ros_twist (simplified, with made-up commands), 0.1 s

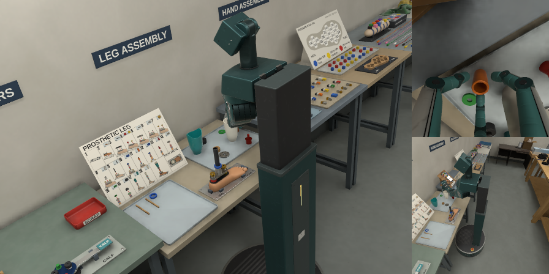R 530 -419 49, 0 0 -100, -49 87 0, 47, tips 0 -32 153, 28 16 152, -28 16 153. Base. Camera -824 990 1119, 66 -57 -50, -70 -70 -14

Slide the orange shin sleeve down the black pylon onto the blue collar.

twist: {linear: {x: 0.000, y: 0.000, z: 0.000}, angular: {x: 0.00, y: 0.00, z: 0.00}}
gripper: {position: 0.040}
thumb: {thumb_x: 0.000, thumb_y: 0.045, thumb_z: 0.000}
index: {index_x: -0.038, index_y: -0.020, index_z: 0.001}
middle: {middle_x: 0.035, middle_y: -0.022, middle_z: 0.000}
cmd_vel: {linear: {x: 0.000, y: 0.000}, angular: {z: 0.00}}
